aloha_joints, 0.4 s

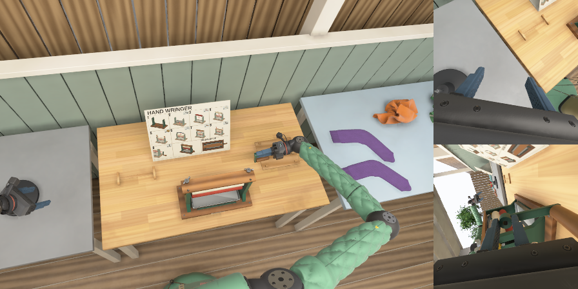R joints 45 73 -64 94 -20 67 -16, 681 -416 157, 0 98 -21, 4 -21 -98, 23. L joints 93 97 -96 119 -75 57 -31, 602 541 275, 38 -42 -83, -74 -67 0, 78. Torso joints 686. Base. Camera 139 44 1462, 43 -18 -89, -21 -97 10
[1.625, 1.694, -1.672, 2.086, -1.313, 0.992, -0.537, 0.71, 0.785, 1.277, -1.114, 1.646, -0.355, 1.178, -0.273, 0.21, 0.686, 0.000, 0.000, 0.000]

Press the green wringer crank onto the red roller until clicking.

[1.625, 1.692, -1.673, 2.084, -1.314, 0.992, -0.536, 0.71, 0.596, 1.383, -1.104, 1.744, -0.140, 1.208, -0.481, 0.08, 0.686, 0.000, 0.000, 0.000]
